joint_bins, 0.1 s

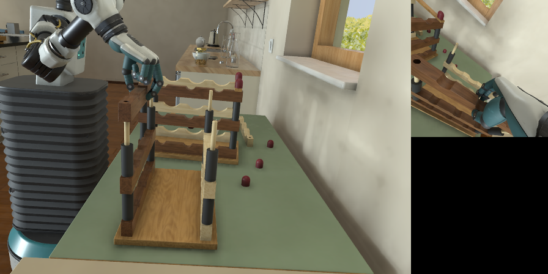R joints 57 68 68 62 -92 -20, 461 -676 293, 0 -2 -100, 100 -4 0, 19, tips 15 29 124, 24 62 125, 7 63 125, -9 38 59, -21 39 53. Torso joints 248. Base. Camera 588 -1452 455, 4 95 -32, 100 -2 7

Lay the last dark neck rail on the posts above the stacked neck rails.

123 130 129 131 132 129 12 128 128 128 128 128 128 128 128 128 128 128 128 128 128 128 128 128 128 128
